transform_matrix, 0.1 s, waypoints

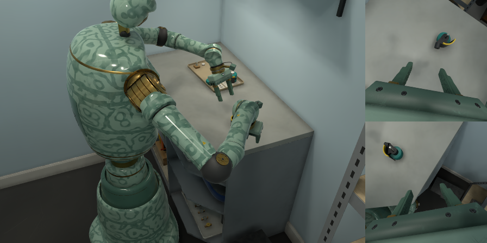R 461 -258 879, 31 27 -91, 66 -75 0, 69. L 532 58 863, 14 -42 -90, -95 -31 -1, 67. Base. Camera -156 -1113 1790, 29 73 -63, 92 -39 -2
right matrix: 0.682 0.663 0.310 0.461 0.603 -0.749 0.274 -0.258 0.414 0.001 -0.910 0.879; gripper: 0.069
left matrix: 0.277 -0.950 0.144 0.532 -0.852 -0.312 -0.420 0.058 0.444 -0.006 -0.896 0.863; gripper: 0.067
base: 0.000 0.000 0.000

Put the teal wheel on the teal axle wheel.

right matrix: 0.680 0.663 0.312 0.461 0.601 -0.749 0.281 -0.258 0.420 -0.003 -0.908 0.879
left matrix: 0.392 -0.898 0.201 0.538 -0.806 -0.440 -0.395 0.092 0.443 -0.007 -0.896 0.865; gripper: 0.071
base: 0.000 0.000 -0.001
